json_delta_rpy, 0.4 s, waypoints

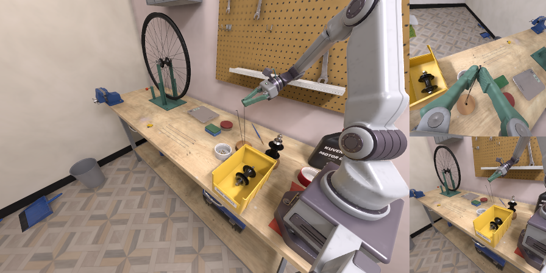R 421 -71 295, 43 72 -54, 86 -51 0, 0. Camera 69 409 558, 63 -46 -62, -59 -80 0

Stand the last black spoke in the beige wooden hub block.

{"arm": {"position": {"x": 6.0, "y": -1.9, "z": -8.0}, "rotation": {"roll": -0.5, "pitch": 0.0, "yaw": 0.1}}}
